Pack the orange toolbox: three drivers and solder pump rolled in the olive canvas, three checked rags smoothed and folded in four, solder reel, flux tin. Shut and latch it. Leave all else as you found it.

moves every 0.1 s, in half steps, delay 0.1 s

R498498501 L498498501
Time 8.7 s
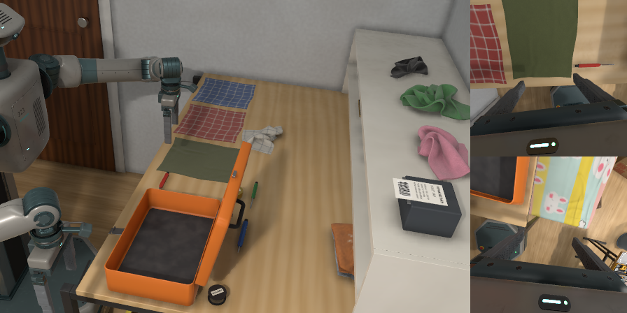C535 R409740436500600500491500400128e330688410 L458741625500600500491500400128e429708696

B501503499
B503511498
B507522496
R500494509 L500502509 B511532494
B514542492
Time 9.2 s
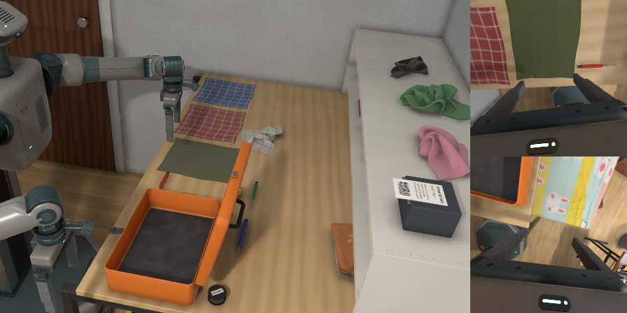C535 R411740443500600501490501401128e332688418 L461740630500600501490501401128e433708703

B517550491
B519557490
B520561489
B521564488
B521565488
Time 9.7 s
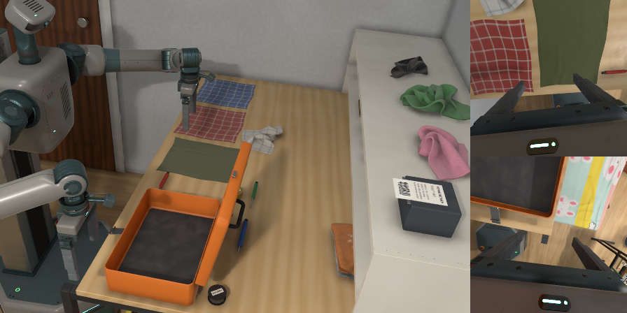C535 R419740469500600500486500401128e338688446 L476741654500600500486500401128e451708727

B521564488
B520560489
B518555490
B516548491
B513540492
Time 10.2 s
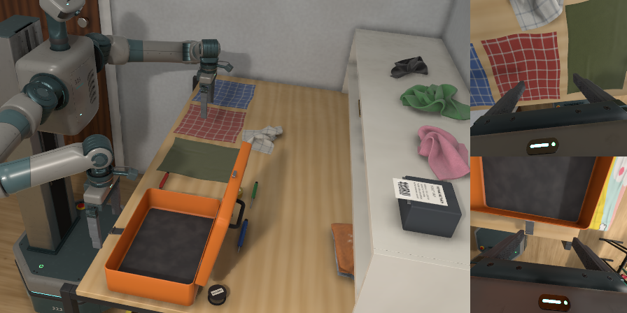C535 R428739494500600500482500402128e346688475 L493741678500600500482500402128e470708751

B510530494
B506520497
B503509499
hold
hold
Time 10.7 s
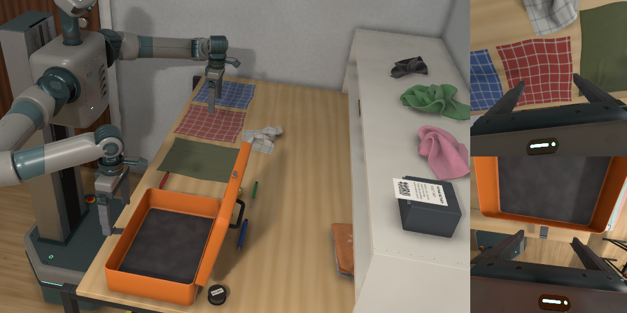C535 R430739502500600500481500402128e349688484 L497741684500600500481500402128e475708758

hold
hold
hold
R501496511500504500460 L498500505500502500460
R503496519500510500460 L497498506500506500460e497488511
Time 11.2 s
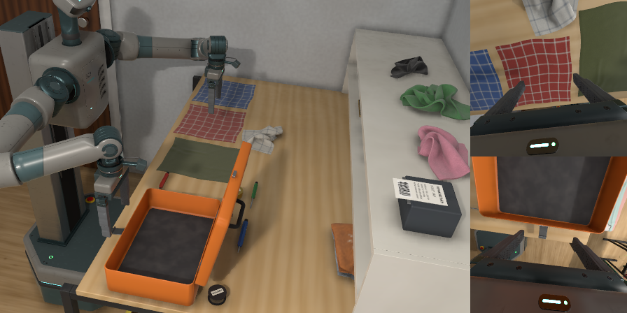C535 R430740502500600500481500402128e349688483 L497741684500600500481500402114e475708758

R506492537500518500460 L495500512500514500460e493474522
R511490553500526500460 L493500517500520500460e489464531
R516488568500534500460 L491502521500524500462e487462534
R520488575500538500462 L490500524500526500500e485460535
R520488580500540500500 L490500524498528501500e484458534
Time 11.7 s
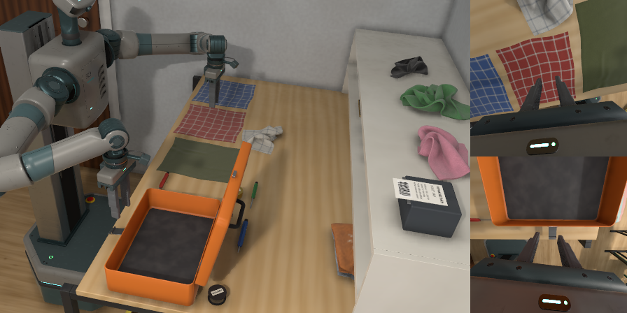C535 R434738515500600500458500409036e357693483 L496741688500600501465501406036e473701764

R520488580500542500500 L490500524498530501500e483462532
R518488581500542500500 L490502524497530499500e480464534
R518488581500542500500e579516508 L490502524499530498500e482466530
R519488583500542500500e577502508 L491502525499528498500e484466529
R518488581500542500500e577490508 L491502525500528500500e481478524
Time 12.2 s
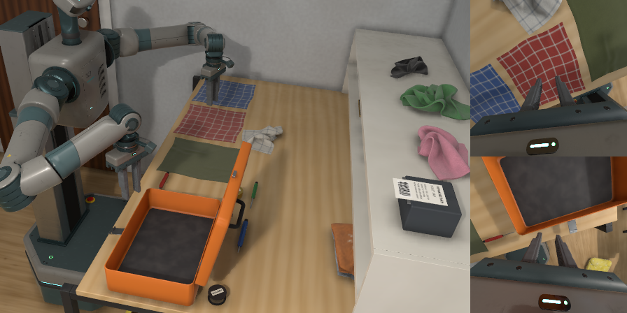C535 R438736532500600499432500427036e373698484 L494742693500600500445500416036e469693771

R520488580500542500500e576480511 L490500524500528500500
R518490581502540499500e574472515 L488502525500530500500
R520492580502540499500e572466516 L488502525500532500500
R518498576502540499500e571476518 L487504527498532501500
R518508572502540499500e571488523 L485504531498534501500
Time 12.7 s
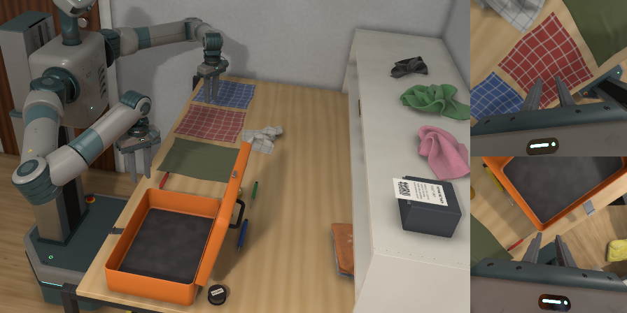C535 R443735549500600499413500451036e389692487 L492743698500600500427500431036e465691776

R519520569502538499500 L481506533500536500500
R520526567502538499500 L480504535500540500500
R519532565500538500500 L479506536500542500500
R518534563500538500500 L477508537500542500500
R518532563502536499500e562508530 L475508538500542500500
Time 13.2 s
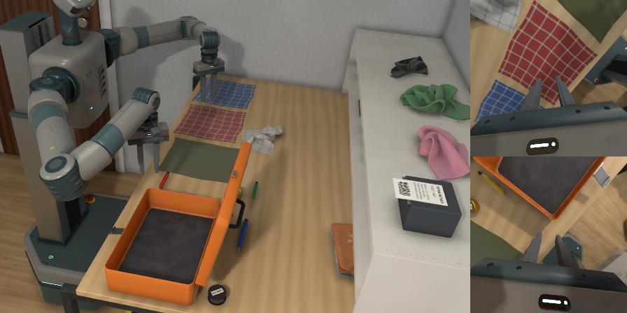C535 R447741563500600499402500478036e404695493 L488744706500600499410500457036e459692783

R518532563502536499500e555492527 L477508537500540500500
R518532563502536499500 L477506537500540500500
R518532563502536499500 L477506537500540500500
R518534563502536499500 L477508537500542500500
R518536559500534500500 L478508535500540500500
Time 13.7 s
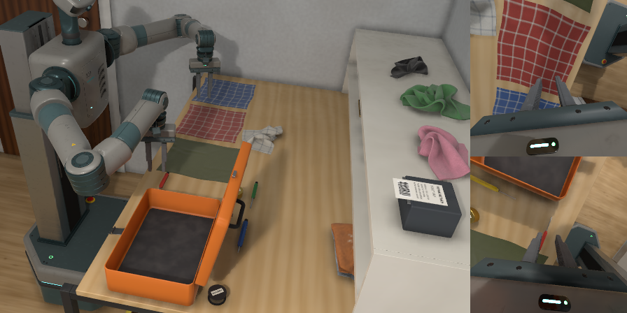C535 R451748576500600500400500503036e417695500 L484746713500600499401500483036e451693791

R515540553500530500500 L479508532502540499500
R511546542500524500500 L481506528502536499500
R506552528501516497500 L484506525500532500500
R502556517 L487504518500528500500
R501554511 L487504514500524500500
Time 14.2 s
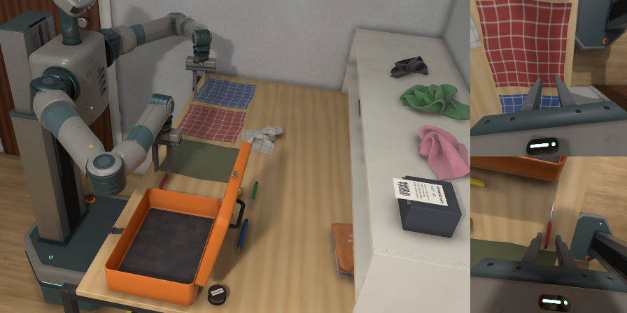C535 R454758584500600499402500519036e425703506 L480748719500600499400500510036e444693796

R498542505 L490502510500518500500
R499528503 L492502506500512500500
R498514501
R500506500500500500500
hold
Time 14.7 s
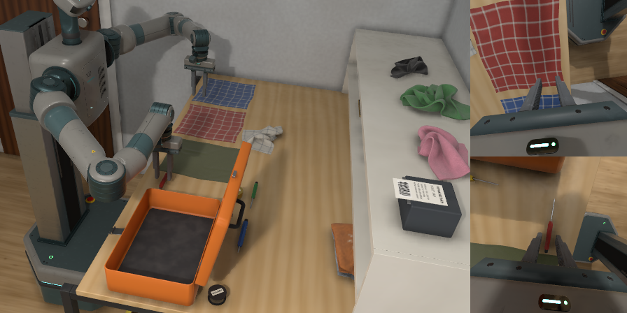C535 R454765585500600500402500519036e425707506 L479749721500600499402500519036e442693797

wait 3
R497498499
R497496499 L497496499
R495496498
hold
R497498499 L497496499
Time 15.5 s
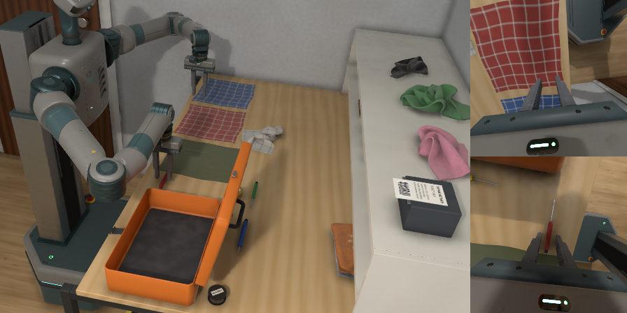C535 R454764585500600499402500519036e425707506 L479749721500600500402500519036e442693797

hold
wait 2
R497502499
R497506499
R497508499
R499508498
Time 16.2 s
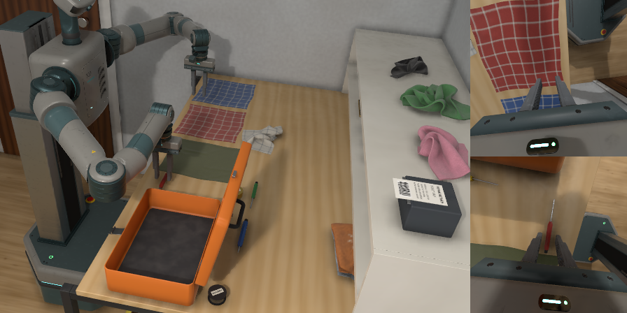C535 R454765585500600499402500519036e425707506 L479748721500600500402500519036e442693797

R499508498
R497508499
R497508499e498502496
R497508499e498502496
R499508498502500499500e496500497
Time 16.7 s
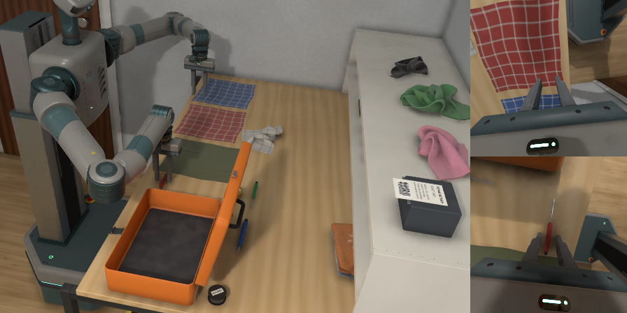C535 R454767585500600500402500519036e424708506 L479748721500600500402500519036e442694797

R499508498
R499508498
R497508499
R497508499
R497508499
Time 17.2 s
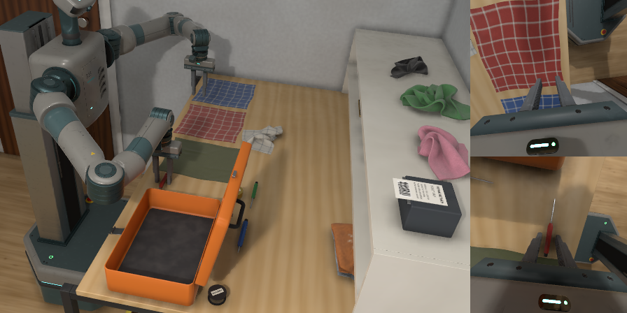C535 R454770585500600500402500519036e423709506 L479748721500600500402500519036e442694797

hold
R497498499
hold
hold
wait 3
R499498498500500500464
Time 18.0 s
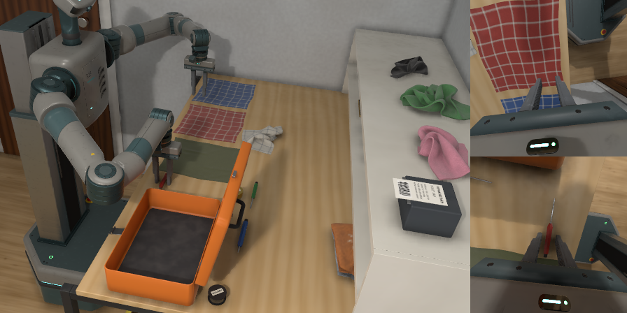C535 R454770585500600500402500519036e423709506 L479748721500600500402500519036e442694797

R499496498
hold
hold
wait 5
R498488501
R500476504
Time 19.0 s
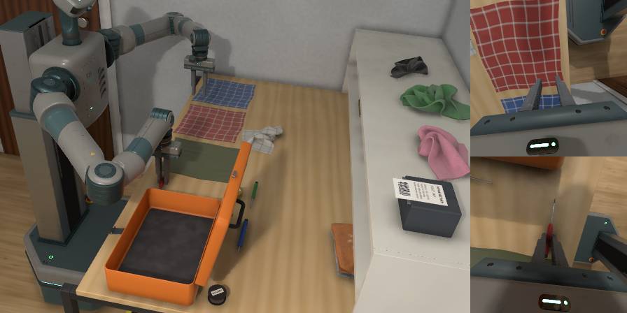C535 R454769585500600500402500519014e423708506 L479748721500600500402500519036e442694797

R505458513
R510446527
R517448548498500501500
R525460568
R531478588
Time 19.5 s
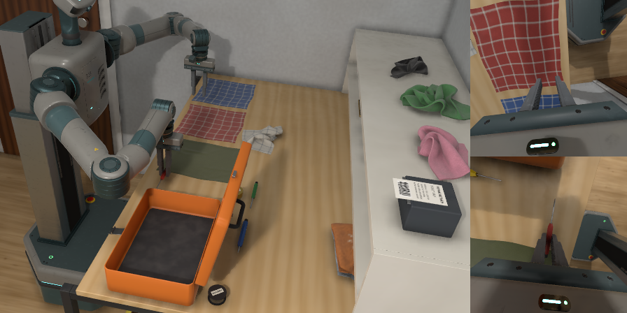C535 R457760592500600500402500519014e432704512 L479748721500600500402500519036e442694797

R536490596
R537496603
R538498604
R537500603
R536500601
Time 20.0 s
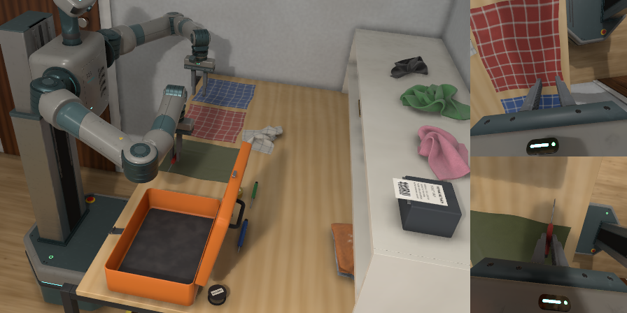C535 R464759612499600499402499520014e449704533 L479748721500600500402500519036e443694797

R533506591e548502585
R528512578e537504573
R520524555e523510551
R514532534
R507538517
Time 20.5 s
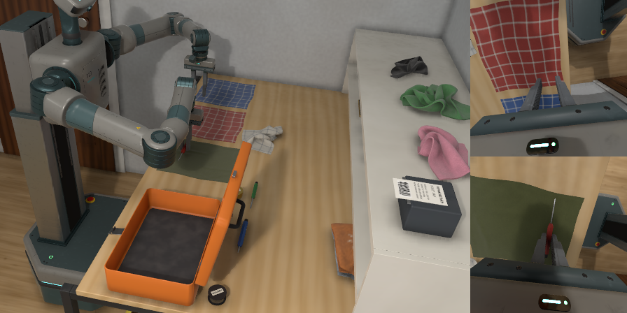C535 R471763630499600499402499519014e457706548 L479749721500600500402500519036e443693797

R503538510
R500530504
R499522503
hold
hold
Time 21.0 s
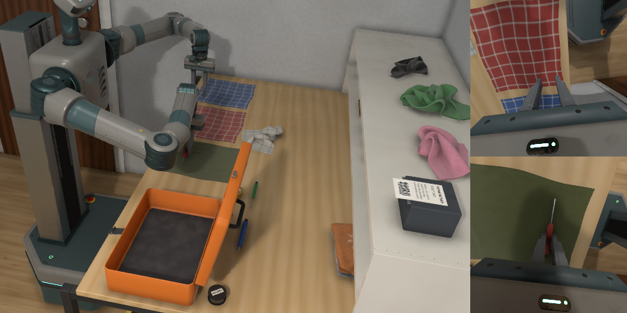C535 R472769631500600499402500519014e457710549 L479748721500600500402500519036e443694797

hold
R497498499500500500518
hold
hold
hold
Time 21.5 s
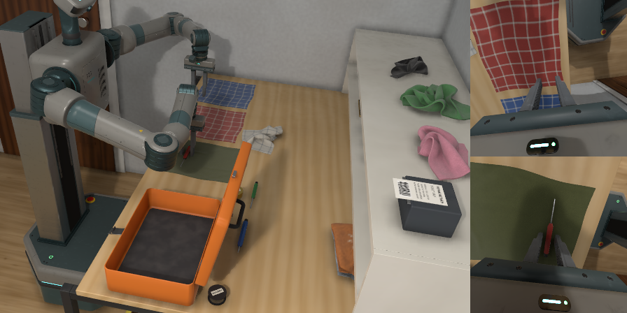C535 R472769631500600499402500519032e457710549 L479748721500600500402500519036e443694797

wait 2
R499488498
R500476496502500499500
R504456491
R510442485
R526440472
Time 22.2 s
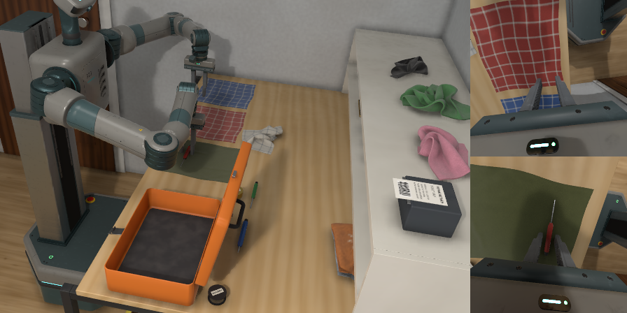C535 R473763630500600500402500519032e457706548 L479748721500600499402500519036e443694797

R543448457
R559464441
R568474432
R575480428
R577484427501500497500
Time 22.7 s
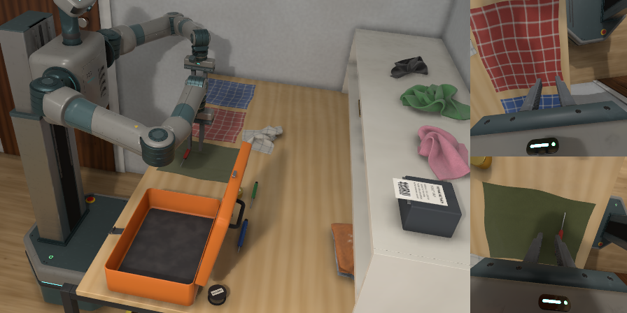C535 R486755619500600500402499519032e455700540 L479748721500600500402500519036e443694797

R577486424
R577488424
R578488426
R579492428
R582496429
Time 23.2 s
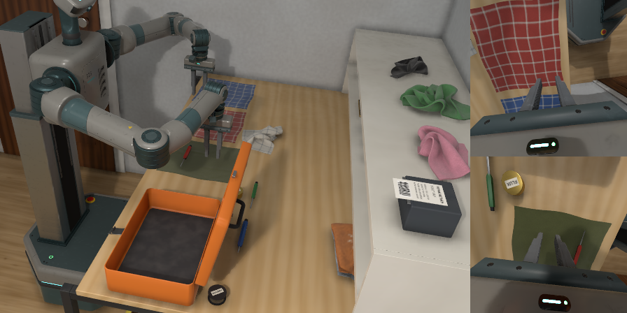C535 R501753604500600501402500519032e452697535 L479748721500600500402500519036e442693797

R582502429
R583504430
R583504430
R581504431
R579506432
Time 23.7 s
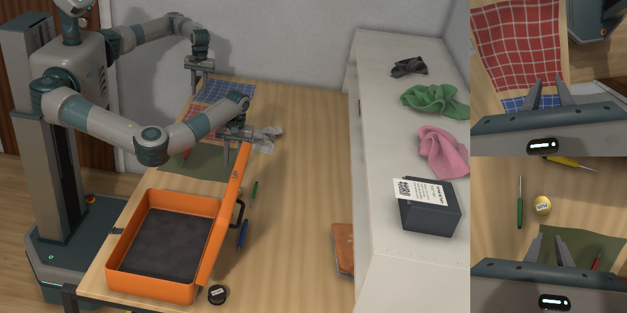C535 R522754588500600501402499519032e453696537 L479748721500600500402500519036e442693797

R577508436
R571512442
R555524455
R536534469
R518544483
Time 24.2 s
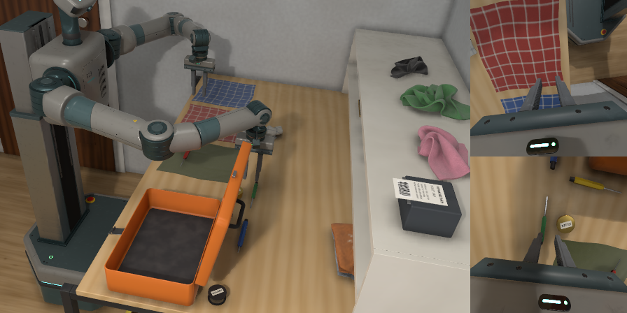C535 R535757577500600501402500520032e457696544 L479748721500600500402500519036e442693797

R510544493
R504536495
R501524497
hold
R498502501
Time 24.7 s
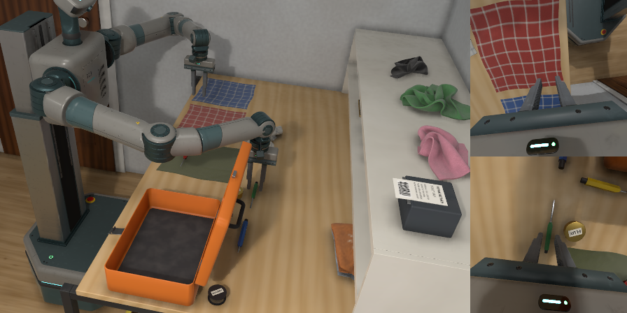C535 R537765575500600501402500519032e457699545 L479748721500600500402500519036e442693797

hold
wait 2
R497502499
R497508499
R495514498498500501500
R495518498
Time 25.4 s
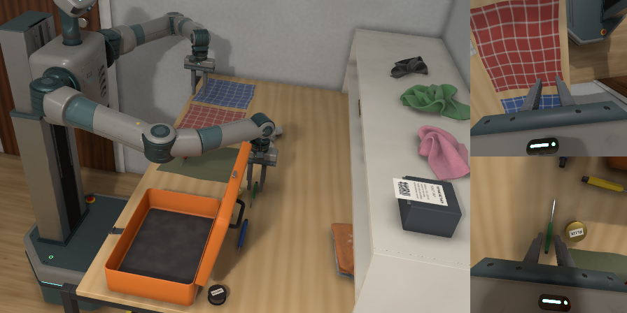C535 R538766575501600500402500519032e457700545 L479748721500600500402500519036e442693797

R496518500
R497514499
R497508499500498500500
hold
hold
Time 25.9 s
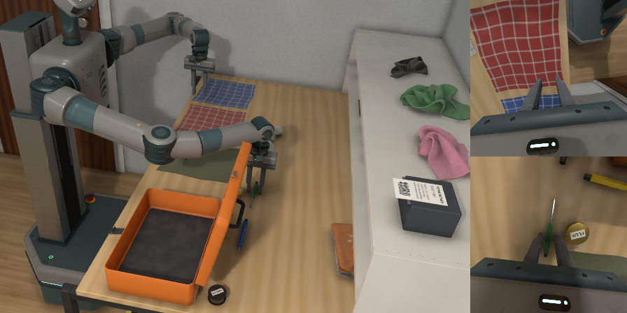C535 R537769575500600500402500519032e457701546 L479748721500600500402500519036e442693797

hold
R497498499500500500468
hold
hold
hold
